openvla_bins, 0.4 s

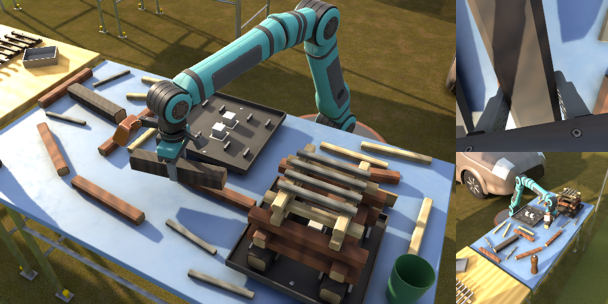R -137 47 1071, 1 73 68, -30 65 -70, 50. Base. Camera 849, -1 -73 -68

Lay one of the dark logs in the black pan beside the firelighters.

162 95 144 128 86 89 94 128 128 128
